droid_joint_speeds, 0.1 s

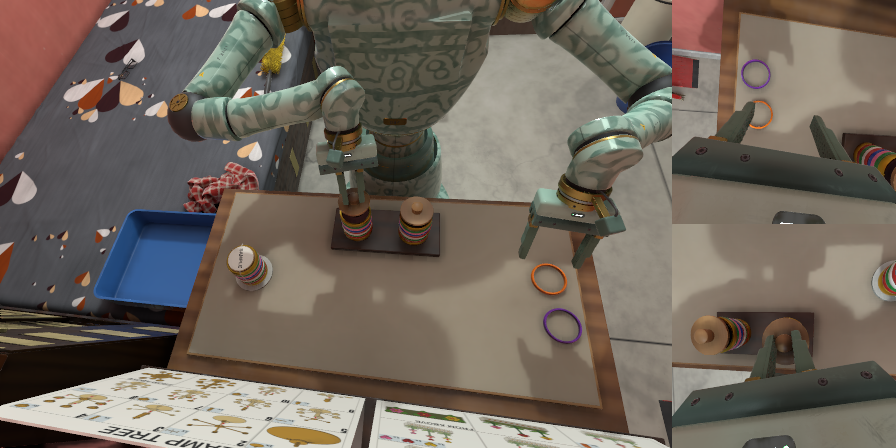R joints 90 31 -81 131 99 -118 -58, 443 -71 158, 40 10 -91, 23 -97 0, 22. L joints 57 55 -37 117 93 -112 -107, 542 295 149, 43 -5 -90, -13 -99 0, 78. Torso joints 244. Base. Camera 829 23 785, -45 -17 -88, -13 98 -12

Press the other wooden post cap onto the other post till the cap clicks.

[-0.04, -0.04, -0.01, -0.05, -0.06, 0.01, -0.03, 0.90, 0.00, 0.00, 0.00, 0.00, 0.00, 0.00, 0.00, 0.29, 0.000, 0.000, 0.000, 0.00]
